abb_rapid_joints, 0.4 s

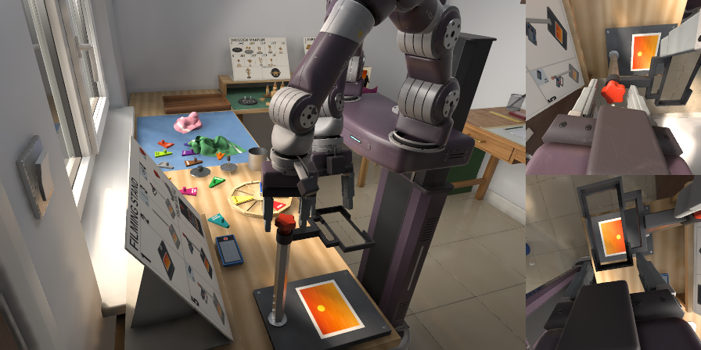R joints -55 39 16 86 27 25 -58, 315 258 267, -1 34 -94, 100 1 0, 80. L joints 19 26 21 94 0 39 -122, 445 322 292, 0 0 -100, -97 23 0, 56. Torso joints 797. Base. Camera 657 814 688, -28 -83 -48, -95 30 4
T_ROB_R: MoveAbsJ [-55.5,39.3,15.7,85.7,27.5,25.3,-58.4], vmax, fine, tool0;
T_ROB_R: g_MoveTo 79.6;
T_ROB_L: MoveAbsJ [18.9,25.6,21.5,94.1,0.0,38.8,-122.3], vmax, fine, tool0;
T_ROB_L: g_MoveTo 56.1;
Set_torso [796.8];
Set_base [0.0,0.0,0.0];

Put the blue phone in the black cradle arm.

T_ROB_R: MoveAbsJ [-53.7,35.1,16.0,88.8,27.4,26.6,-59.8], vmax, fine, tool0;
T_ROB_L: MoveAbsJ [19.1,21.9,20.3,95.5,-0.3,40.5,-122.0], vmax, fine, tool0;
